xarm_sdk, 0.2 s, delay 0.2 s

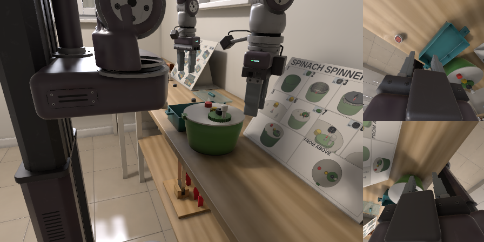R 323 -205 191, 1 2 -100, -77 -64 -1, 45. L 322 266 191, 0 0 -100, 50 -87 1, 45. Base. Camera 9 -627 364, 29 87 -39, 95 -31 2
right.set_servo_cartesian([323.0, -204.8, 191.4, -179.2, 0.5, -50.0])
right.set_gripper_position(405)
left.set_servo_cartesian([322.2, 265.5, 191.4, 179.7, -0.2, 29.7])
left.set_gripper_position(408)
base.move(0.0, 0.0, 0.0)

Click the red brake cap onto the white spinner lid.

right.set_servo_cartesian([323.7, -223.9, 190.4, -179.7, -0.2, -49.9])
left.set_servo_cartesian([322.2, 265.5, 191.3, 179.7, -0.1, 29.7])
base.move(0.2, -0.1, 0.0)
